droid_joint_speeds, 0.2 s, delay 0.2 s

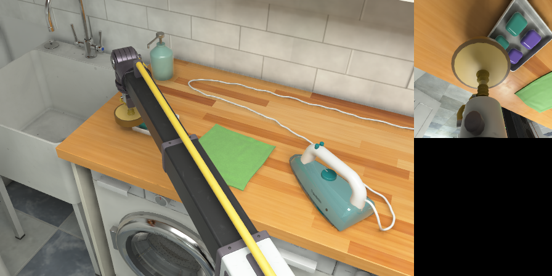R joints 40 93 256 270 0 -90 1, 832 -647 88, 4 -3 -100, -66 -75 0, 0. Torso joints 642. Camera 189 197 867, 32 -70 -65, -91 -42 1

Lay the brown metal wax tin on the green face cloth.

[0.18, 0.01, -0.076, -0.076, 0.00, -0.01, 0.04, 1.00, 0.000]
